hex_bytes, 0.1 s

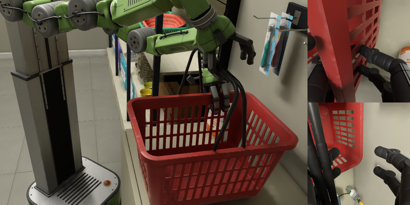R 229 304 707, 63 77 9, 75 -63 20, 53, tips 18 -37 147, 18 33 147, -18 33 146, -18 -39 147. L 251 527 845, 26 85 -46, -15 50 85, 0, tips 18 6 146, 18 -6 146, -18 -7 146, -18 6 145. Camera 1604, 2 52 86, 100 -5 0

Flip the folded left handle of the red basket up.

7FF7EE7EF8008008009278008008008008008008008008008008178008067FC801800800800FFF800800800800800800800800800800800800
